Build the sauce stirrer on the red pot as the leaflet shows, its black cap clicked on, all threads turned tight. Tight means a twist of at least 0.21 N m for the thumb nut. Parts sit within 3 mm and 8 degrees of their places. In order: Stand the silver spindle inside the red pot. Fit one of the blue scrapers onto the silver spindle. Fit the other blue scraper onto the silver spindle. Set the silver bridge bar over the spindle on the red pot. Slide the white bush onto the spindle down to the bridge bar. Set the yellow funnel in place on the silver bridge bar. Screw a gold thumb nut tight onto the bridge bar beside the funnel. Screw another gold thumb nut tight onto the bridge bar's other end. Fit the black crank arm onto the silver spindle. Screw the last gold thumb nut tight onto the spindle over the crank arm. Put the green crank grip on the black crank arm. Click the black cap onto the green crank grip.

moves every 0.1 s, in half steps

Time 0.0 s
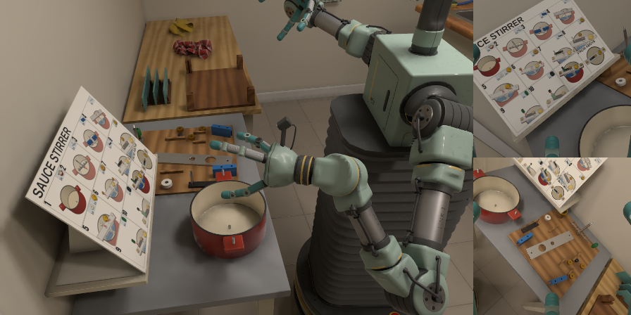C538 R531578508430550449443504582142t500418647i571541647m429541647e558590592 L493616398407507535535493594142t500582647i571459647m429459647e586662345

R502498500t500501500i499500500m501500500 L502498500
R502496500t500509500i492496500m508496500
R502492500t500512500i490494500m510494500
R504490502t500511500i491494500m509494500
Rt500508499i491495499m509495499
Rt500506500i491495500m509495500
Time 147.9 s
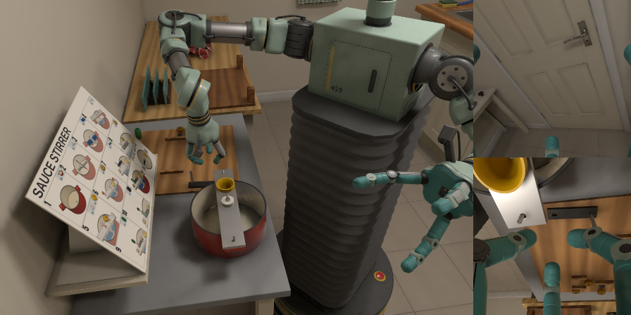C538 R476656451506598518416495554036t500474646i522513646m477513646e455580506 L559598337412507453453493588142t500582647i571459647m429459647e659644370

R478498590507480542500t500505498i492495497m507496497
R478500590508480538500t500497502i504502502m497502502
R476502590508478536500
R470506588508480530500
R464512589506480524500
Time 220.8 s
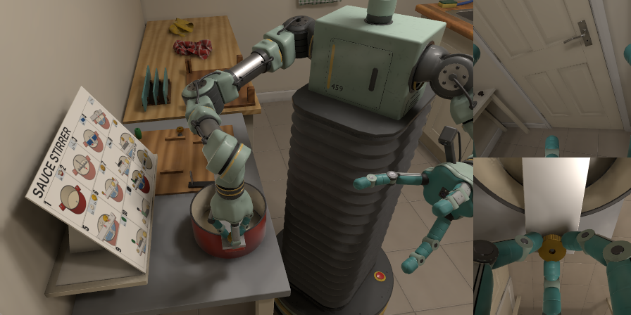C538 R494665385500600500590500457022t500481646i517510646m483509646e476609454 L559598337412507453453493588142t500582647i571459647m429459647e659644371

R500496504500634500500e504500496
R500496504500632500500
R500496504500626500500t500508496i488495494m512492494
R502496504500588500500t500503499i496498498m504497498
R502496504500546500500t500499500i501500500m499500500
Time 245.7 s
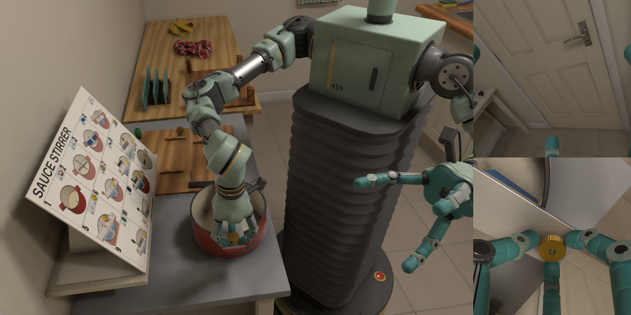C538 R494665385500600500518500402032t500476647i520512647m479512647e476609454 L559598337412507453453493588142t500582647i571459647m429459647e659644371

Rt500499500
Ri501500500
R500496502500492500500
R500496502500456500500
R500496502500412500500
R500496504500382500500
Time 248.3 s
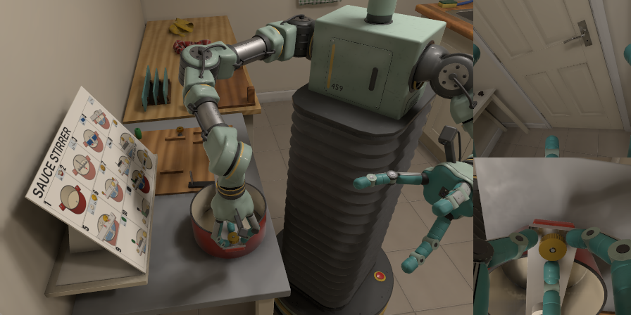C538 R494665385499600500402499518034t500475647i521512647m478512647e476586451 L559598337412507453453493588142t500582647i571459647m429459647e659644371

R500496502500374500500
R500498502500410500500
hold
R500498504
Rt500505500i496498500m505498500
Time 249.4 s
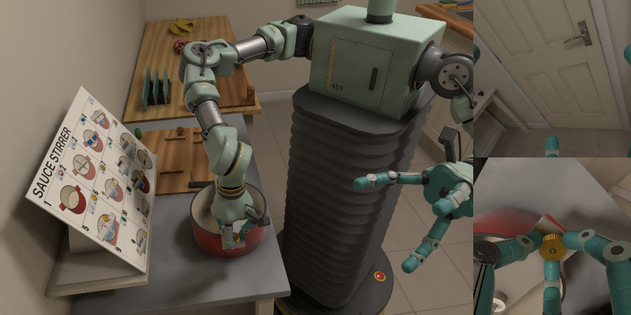C538 R494665385499600500405499469023t500481647i517510647m483510647e477584451 L559598337412507453453493588142t500582647i571459647m429459647e659644371

Rt500513493i483490490m517490490
hold
Rt500512494i484490491
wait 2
R500496504500544500500t500515493i480488489m520489488
R500496504500590500500t500516492i479488488m521488487e500520498
R500496504500624500500
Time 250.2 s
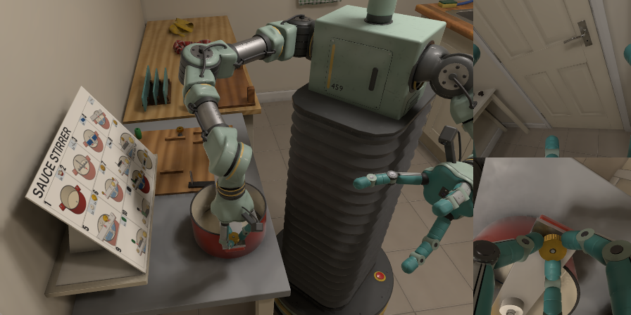C538 R494665385499600500400499500022t500482646i517509646m484510646e477585451 L559598337412507453453493588142t500582647i571459647m429459647e659644371

R500496504498632500500i478489487
R500496504498634500500
R500496504498634500500
R500496504500634500500
R500496504500636500500
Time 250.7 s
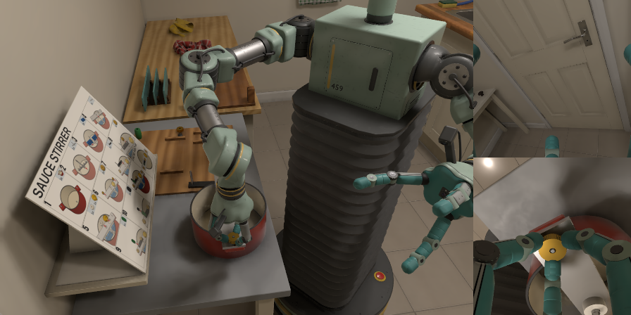C538 R494665385499600500438499579021t500481646i517509646m485510646e476589451 L559598337412507453453493588142t500582647i571459647m429459647e659644371

R500496504500636502500
R500496504500636502500
R500496504498634502500
R500496504498634500500
R500496504498634500500i477490488m519487488
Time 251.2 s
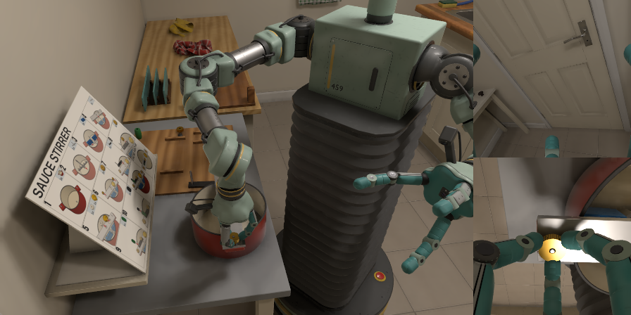C538 R494665385499600501544500590021t500481646i517509646m484510646e475593452 L559598337412507453453493588142t500582647i571459647m429459647e659644371

R500496504500626500500
R500496506500590500500
hold
hold
R500496504500502500500
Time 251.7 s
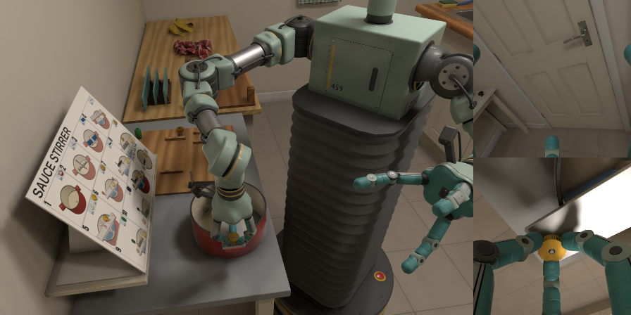C538 R494665385499600501582500557021t500481646i516509646m483509646e475596452 L559598337412507453453493588142t500582647i571459647m429459647e659644371

hold
R500496504500502500500t500520490i476488485m524486484
R500496504500512500500t500522488i473486482m527485481
R500496504500526500500m528484481
R500496504500534500500i473485481e504516498
R500496504500538500500t500522488
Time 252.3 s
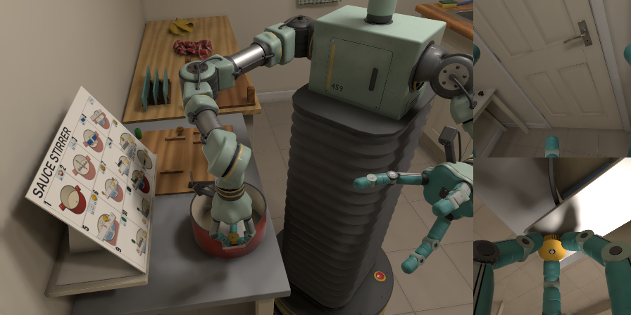C538 R494665385500600501588500547021t500481646i516509646m484509646e475597452 L559598337412507453453493588142t500582647i571459647m429459647e659644371

R500496504500538500500
R500496504500540500500
R500496504500540502500
R500496504500538500500
R500496504498538500500
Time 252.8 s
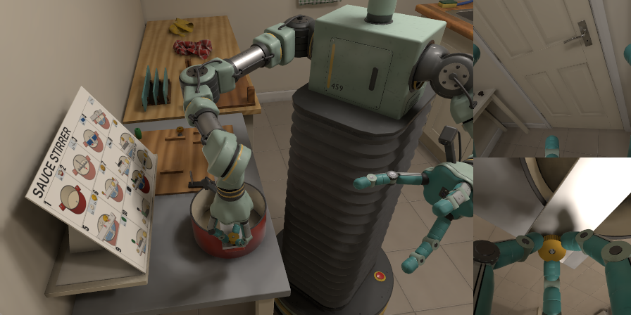C538 R494665385500600501598500519021t500481646i516509646m484509646e475599452 L559598337412507453453493588142t500582647i571459647m429459647e659644371

R500496504498538500500
R500496504500540500500
R500496504500540500500
R500496504500538500500
R500496506500538502500
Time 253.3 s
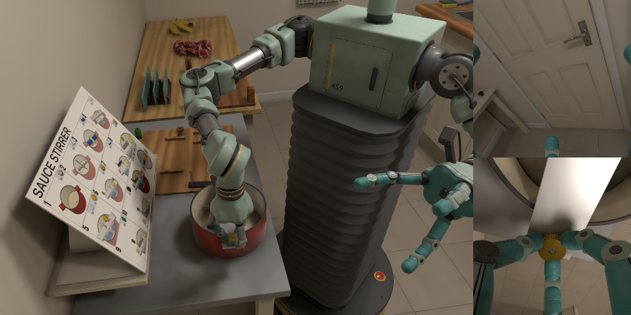C538 R494665385500600501600500493021t500481646i517508646m484510646e475601453 L559598337412507453453493588142t500582647i571459647m429459647e659644371

R500496506500538500500
R500496506500538500500i471488481m526482481
R500496506500530500500
R500494506500522500500
R500496504500516500500
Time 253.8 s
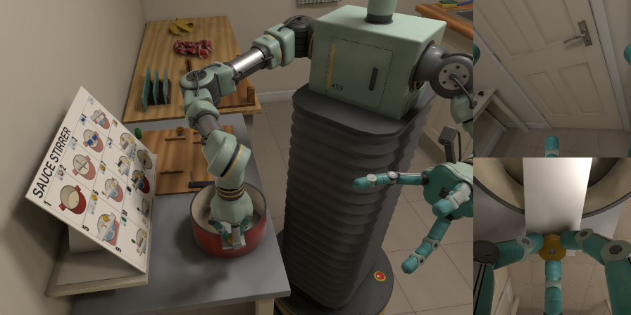C538 R494665385500600501594500466021t500482646i517508646m485510646e475602453 L559598337412507453453493588142t500582647i571459647m429459647e659644371

R500496504500514500500
R500496504500514500500m525480481
R502494506500514500500
R500498504500498500500
Ri470489481
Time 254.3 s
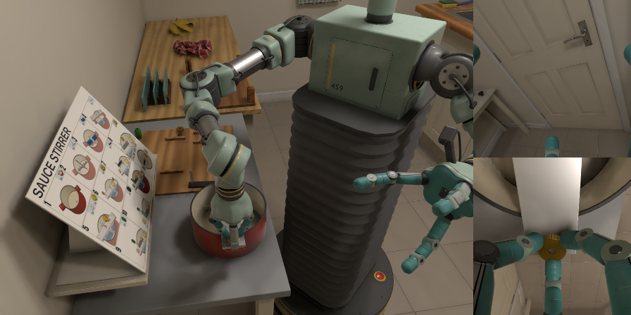C538 R494665385500600501591500458021t500482646i517508646m485510646e476603453 L559598337412507453453493588142t500582647i571459647m429459647e659644371

hold
hold
hold
R500496504500510500500
R500496504500520500500
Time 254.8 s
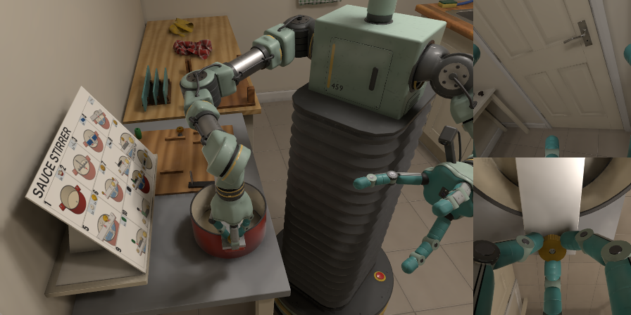C538 R494665385500600501591500459021t500482646i517508646m484510646e476603453 L559598337412507453453493588142t500582647i571459647m429459647e659644371

R500496504500528500500
R500496504500528500500i470490481m525479481
R500496504500528500500
R500496504500526500500
R500496504500520500500
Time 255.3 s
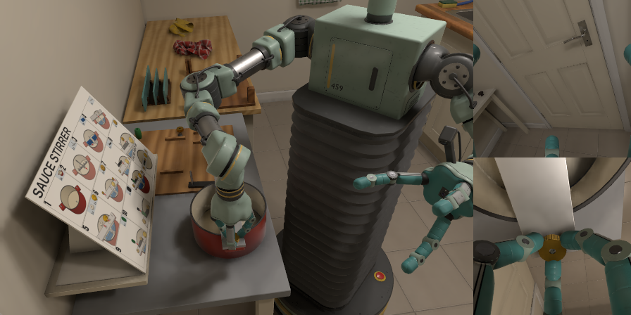C538 R494665385500600501581501442021t500482646i517508646m485510646e476604453 L559598337412507453453493588142t500582647i571459647m429459647e659644371

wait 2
Ri469491481m524478481
hold
R500496504498504500500
R500496504498512500500
R500496504500520500500
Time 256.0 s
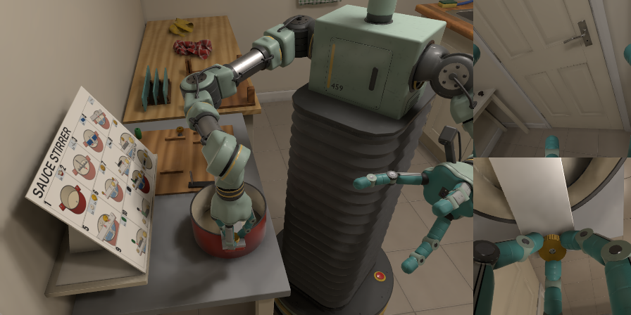C538 R494665385500600501579500439021t500482646i517508646m485510646e476604453 L559598337412507453453493588142t500582647i571459647m429459647e659644371

R500496504500518500500t501522488i468492481m523477481
hold
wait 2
Rt501517491i477490487m520485487
Rt500506498i491498497m506493497
Rt500499500i500501500m499500500
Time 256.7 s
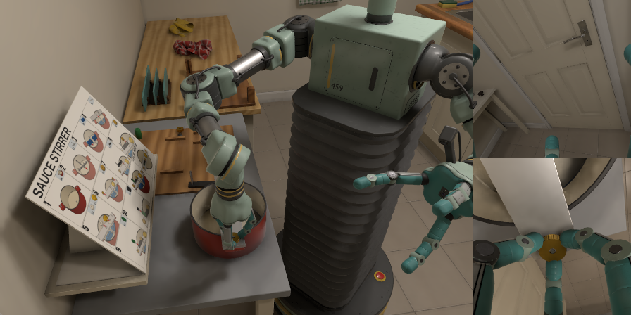C538 R494665385500600501574500433023t500481646i518508647m485511647e476605453 L559598337412507453453493588142t500582647i571459647m429459647e659644371

Rt500498500i501502500m498500500
Rt500497500i502502500m497501500
Rt500497499
Rm498500500
R500498502t500499500
Ri501502500m498500500
Rt500499501
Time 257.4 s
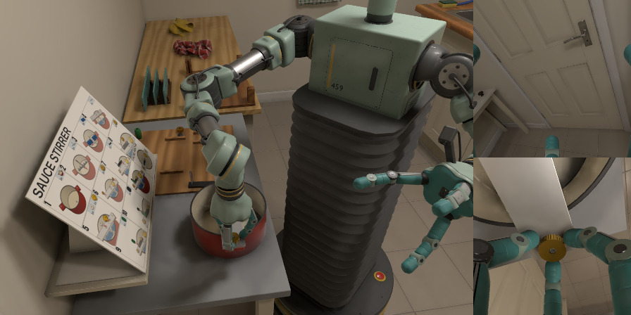C538 R494665385500600501574500433031t500476646i521511647m480512647e476605453 L559598337412507453453493588142t500582647i571459647m429459647e659644371

hold
hold
R500468504i500501500m499500500
R500444504
R500444502
hold
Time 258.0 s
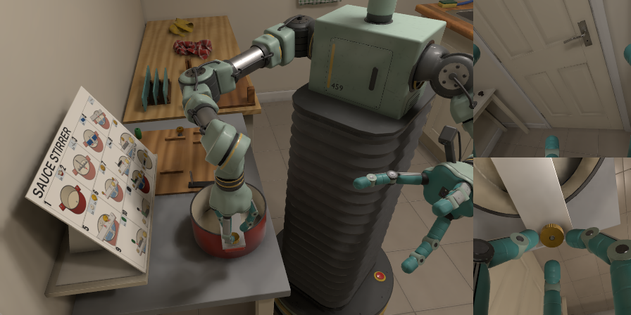C538 R494658385500600501574500433033t500476647i521512647m479512647e475600453 L559598337412507453453493588142t500582647i571459647m429459647e659644371

hold
hold
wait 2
Rt500497501i503502501m498501501
Rt500483505i515508504m486508504
Rt500466505i532519504m468518504
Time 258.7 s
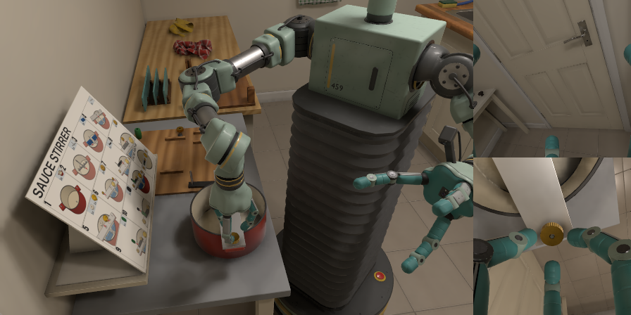C538 R494658385500600501574500433041t500471649i525514648m475514648e475600453 L559598337412507453453493588142t500582647i571459647m429459647e659644371

Rt500452500i541524500m457524500
Rt500460496i536521496m463521496
Rt500476495
Rt500490496
Rt500496498m497502498
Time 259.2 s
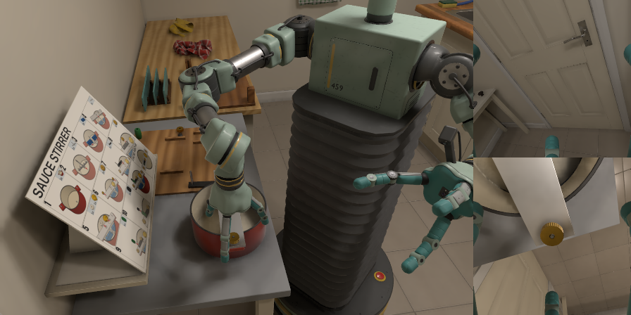C538 R494658385500600501574500433142t500420648i569540648m431540648e475600453 L559598337412507453453493588142t500582647i571459647m429459647e659644371

hold
hold
hold
R500484504t500504501i498498501m503498501
R500468504t500513504i486492505m514492505
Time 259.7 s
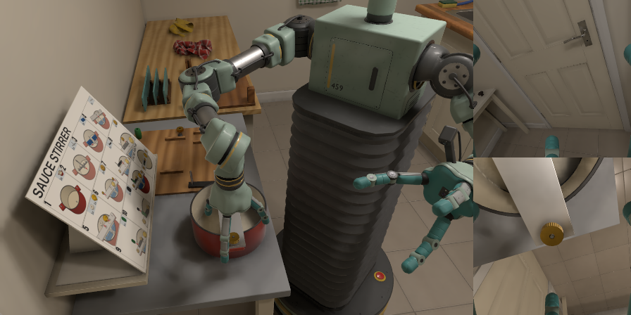C538 R494658385500600501574500433142t500418646i570541647m430541647e475599453 L559598337412507453453493588142t500582647i571459647m429459647e659644371

R500446504t500504501i497498501m504498501
R500432504t500511503i486492504m515492504
R500424504500500502500t500496498i505503497m495503497
R499422508t500501500i499500500m501499500
R497428518499498508500t500509501i489494501m511493501
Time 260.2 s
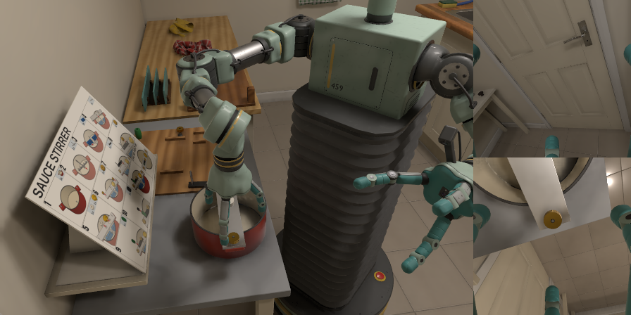C538 R494644385499600501574501433130t500425648i563536649m437536649e475590453 L559598337412507453453493588142t500582647i571459647m429459647e659644371

R496436532497498512500t500505498i500500497m501499497
R495450548493498520500t500509498i498499497m503498497
R492460565490498529500t500506497i500500496m501500496
R489470577488496535500t500507499i495497498m507496499
R490474587489494539500t500507500i492495499m510495500
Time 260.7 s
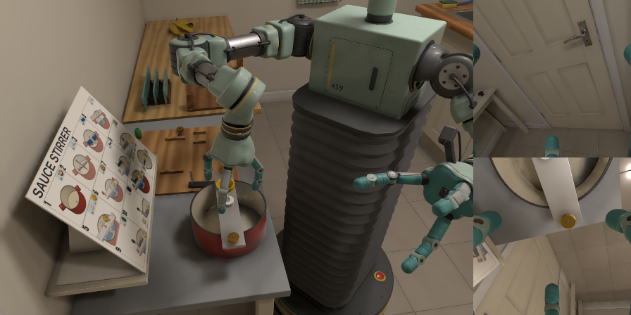C538 R492634395483598495574510434109t500439647i555532647m446531646e469581461 L559598337412507453453493588142t500582647i571459647m429459647e659644371

R490476589489494541500t500508500i490494500m511494500
R488478591489496541500i489494500m510494500
R488484591491496539500t500505500i489494500m510494499
R486488589490496537500t500505500i490494498m510494495
R481496583494496532500t500506500i490494493m510494491e492458537
